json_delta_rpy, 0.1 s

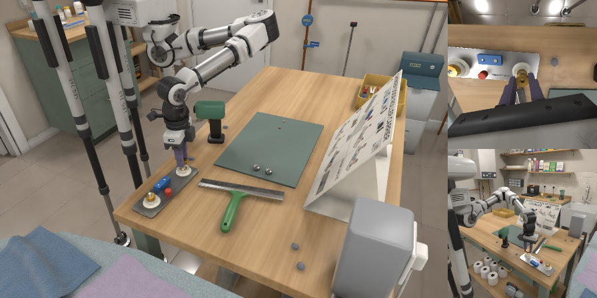R 481 -280 63, 0 0 -100, -28 96 0, 25. Base. Camera 964 -861 628, -41 70 -58, 88 48 -3

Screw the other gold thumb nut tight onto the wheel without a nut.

{"arm": {"position": {"x": -0.6, "y": -0.1, "z": -2.6}, "grip": 0.00}}
